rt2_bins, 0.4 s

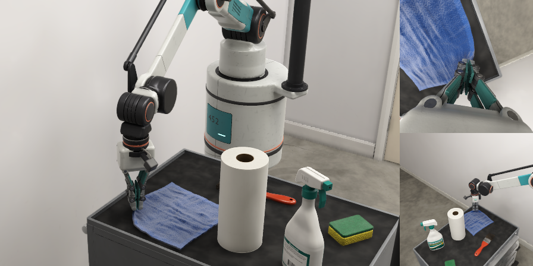R 767 350 1016, 2 -1 -100, 91 -42 2, 2. Camera 1628 1509 1927, -61 -66 -45, -74 67 2

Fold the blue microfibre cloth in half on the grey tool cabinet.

0 158 113 114 135 141 123 255
